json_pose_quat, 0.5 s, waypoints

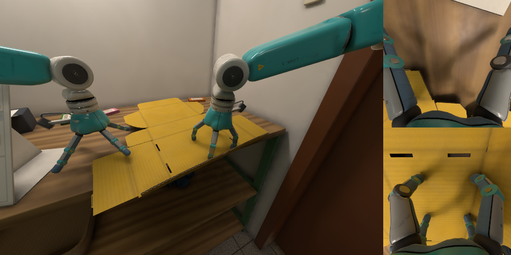R 476 -185 869, 18 3 -98, -86 49 -14, 110, tips 0 -62 123, 62 0 123, 0 62 123, -61 0 123. L 532 149 864, 0 -1 -100, 61 80 -1, 126, tips 0 104 100, 104 0 100, 0 -104 100, -104 0 100. Base. Head -16 28. Camera 163 -24 1103, 85 -24 -47, -27 -96 0
{"right": {"position": [0.476, -0.185, 0.869], "rotation": [0.083, -0.502, 0.860, -0.033], "gripper": 0.110, "thumb": [0.000, -0.062, 0.123], "index": [0.062, 0.000, 0.123], "middle": [0.000, 0.062, 0.123], "ring": [-0.061, 0.000, 0.123]}, "left": {"position": [0.532, 0.149, 0.864], "rotation": [0.000, -0.320, -0.948, 0.003], "gripper": 0.126, "thumb": [0.000, 0.104, 0.100], "index": [0.104, 0.000, 0.100], "middle": [0.000, -0.104, 0.100], "ring": [-0.104, 0.000, 0.100]}, "base": [0.000, 0.000, 0.000], "head": [-0.276, 0.485]}

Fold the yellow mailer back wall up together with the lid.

{"right": {"position": [0.477, -0.186, 0.866], "rotation": [0.125, -0.501, 0.855, -0.044], "thumb": [0.000, -0.061, 0.123], "index": [0.055, 0.000, 0.125], "ring": [-0.062, 0.000, 0.124]}, "left": {"position": [0.536, 0.151, 0.846], "rotation": [0.001, -0.340, -0.941, 0.000], "thumb": [0.000, 0.106, 0.098], "index": [0.105, 0.000, 0.098], "middle": [0.000, -0.105, 0.098], "ring": [-0.105, 0.000, 0.098]}}
